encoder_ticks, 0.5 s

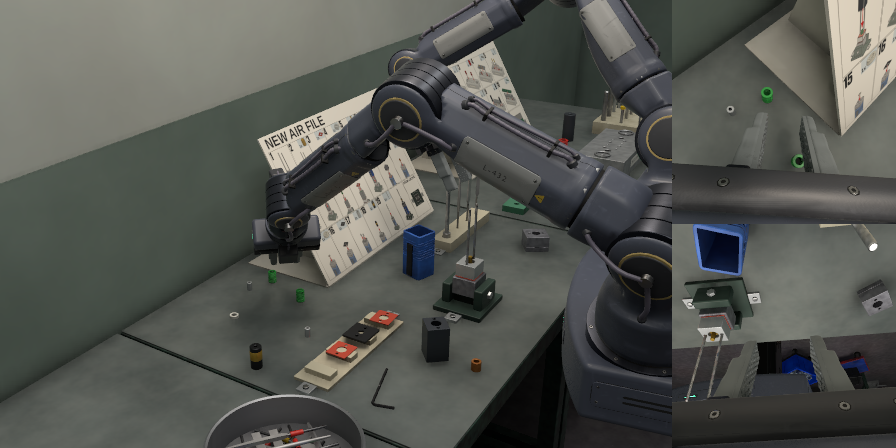R joints 12 39 11 86 -20 85 21, 425 -247 183, -47 9 -88, -18 -98 0, 47. L joints -12 70 -8 64 43 30 94, 677 -30 80, 34 -57 -75, -86 -52 1, 29. Torso joints 542. Base. Camera 77 1126 721, 36 -84 -41, -92 -39 -2
2182,2493,2172,3027,1815,3009,2287,47,1910,2843,1955,2771,2537,2388,3112,29,542,0,0,2048

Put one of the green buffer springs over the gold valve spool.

2183,2493,2172,3028,1816,3010,2287,47,1905,2910,1936,2678,2542,2388,3157,29,542,0,0,2048
